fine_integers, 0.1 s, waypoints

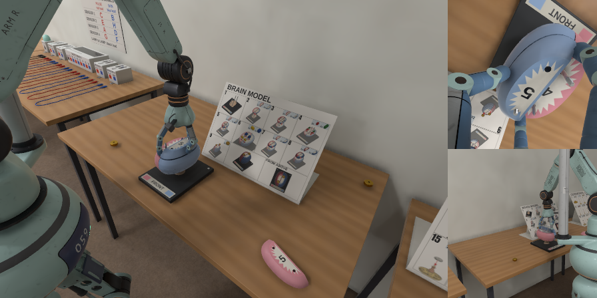R 336 268 134, 2 -8 -100, -68 73 -7, 98, tips 0 -26 146, 65 32 147, -64 33 147. Base. Camera 356 -395 598, 14 80 -58, 99 -15 4
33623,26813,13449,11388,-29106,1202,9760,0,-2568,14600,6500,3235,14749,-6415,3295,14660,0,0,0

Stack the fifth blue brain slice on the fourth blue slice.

33611,26784,13138,11362,-29056,1202,8559,0,-1518,14727,6384,4541,14496,-6436,4417,14654,4,-64,1
